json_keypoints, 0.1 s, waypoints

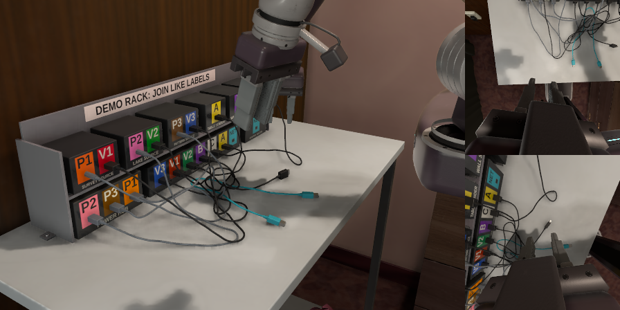R 482 -84 174, 14 -28 -95, -90 -44 0, 35. L 349 293 294, 29 -7 -95, -21 -98 1, 30. Base. Camera 42 852 490, 48 -79 -38, -85 -52 1
{"right": {"points": [465.4, -50.1, 287.7, 506.5, -71.9, 173.7, 456.9, -96.1, 173.8]}, "left": {"points": [314.5, 301.7, 408.2, 344.0, 268.5, 294.0, 354.8, 317.6, 293.6]}, "base": [0.0, 0.0, 0.000]}

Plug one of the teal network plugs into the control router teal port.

{"right": {"points": [410.0, -27.9, 269.6, 435.3, -60.3, 153.5, 380.2, -57.7, 153.9]}, "left": {"points": [314.1, 300.9, 408.2, 344.3, 268.2, 293.9, 354.8, 317.4, 293.7]}, "base": [0.0, 0.3, 0.000]}
